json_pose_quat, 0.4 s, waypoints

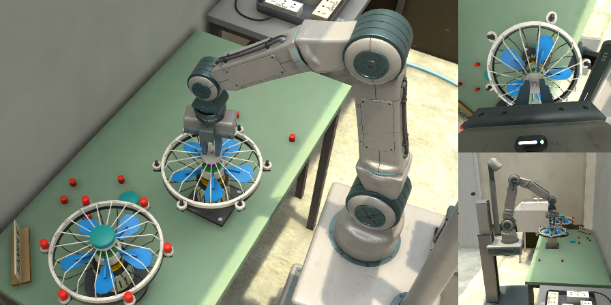R 445 -4 206, 0 0 -100, -98 -20 0, 20. Base. Camera 97 746 1199, 24 -59 -77, -93 -37 0
{"arm": {"position": [0.445, -0.004, 0.206], "rotation": [0.001, -0.775, 0.631, -0.001], "gripper": 0.020}, "base": [0.000, 0.000, 0.000]}

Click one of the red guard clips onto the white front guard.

{"arm": {"position": [0.446, -0.003, 0.214]}}
